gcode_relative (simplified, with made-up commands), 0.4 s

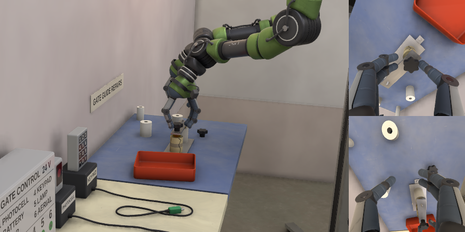R 495 -173 115, 0 0 -100, -100 7 0, 48, tips 0 -33 146, 12 32 147, -12 32 146. L 453 58 103, 0 0 -100, 82 58 0, 42, tips 0 33 145, 12 -26 146, -12 -26 146. Base. Camera 161 1812 633, 17 -95 -27, -98 -19 4

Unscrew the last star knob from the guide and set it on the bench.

T1 G91 G1 X-0.3 Y1.2 Z0.4 A0.0 B0.0 C0.0 S48.0
T2 G91 G1 X-22.6 Y-18.0 Z1.1 A0.0 B0.0 C0.0 S35.1
T2 M100 (thumb) 0.0 -4.0 -0.8
M100 (base) -0.2 0.3 0.0
